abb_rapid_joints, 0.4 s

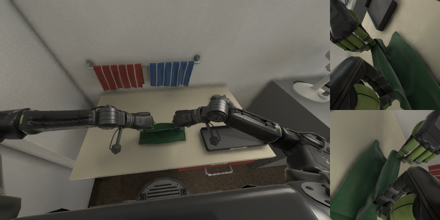R joints 40 54 -53 129 63 -58 -33, 388 -111 870, 40 0 -92, 1 100 0, 0, tips 15 40 124, 20 52 126, 4 50 125, -12 47 122, -28 49 109. L joints 85 47 -105 127 53 -38 -3, 392 54 872, 40 -1 -92, 0 100 0, 0, tips 16 -43 122, 21 -57 125, 4 -56 125, -13 -51 122, -27 -53 109. Torso joints 392. Base. Head -6 50. Camera 98 -8 1356, 63 -6 -77, -10 -100 0
T_ROB_R: MoveAbsJ [40.1,53.9,-53.4,129.5,62.8,-58.4,-33.2], vmax, fine, tool0;
T_ROB_R: g_MoveTo 0.0;
T_ROB_R: Set_thumb [14.9,39.6,123.7];
T_ROB_R: Set_index [20.2,52.5,125.9];
T_ROB_R: Set_middle [3.9,50.4,124.9];
T_ROB_R: Set_ring [-12.3,47.3,121.8];
T_ROB_R: Set_little [-28.1,48.8,109.2];
T_ROB_L: MoveAbsJ [85.1,47.3,-105.0,127.3,53.5,-38.0,-3.3], vmax, fine, tool0;
T_ROB_L: g_MoveTo 0.0;
T_ROB_L: Set_thumb [16.1,-43.0,122.1];
T_ROB_L: Set_index [20.8,-56.7,125.3];
T_ROB_L: Set_middle [4.3,-55.8,125.0];
T_ROB_L: Set_ring [-12.6,-50.8,121.6];
T_ROB_L: Set_little [-27.2,-52.6,109.3];
Set_torso [392.5];
Set_base [0.0,0.0,0.0];
Set_head [-5.7,50.4];

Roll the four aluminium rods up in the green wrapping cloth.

T_ROB_R: MoveAbsJ [38.7,54.9,-53.5,131.5,60.5,-57.6,-32.1], vmax, fine, tool0;
T_ROB_R: Set_thumb [16.9,59.2,115.7];
T_ROB_R: Set_index [19.7,38.8,120.4];
T_ROB_R: Set_middle [4.5,44.9,122.0];
T_ROB_R: Set_ring [-12.4,47.5,121.8];
T_ROB_R: Set_little [-28.0,48.8,109.3];
T_ROB_L: MoveAbsJ [84.3,47.7,-105.6,129.4,49.0,-38.6,-0.1], vmax, fine, tool0;
T_ROB_L: Set_thumb [17.2,-56.7,116.3];
T_ROB_L: Set_index [20.3,-45.9,120.7];
T_ROB_L: Set_middle [4.1,-51.3,122.6];
T_ROB_L: Set_ring [-12.6,-50.7,121.7];
T_ROB_L: Set_little [-27.1,-52.6,109.3];
Set_head [-5.6,50.4];
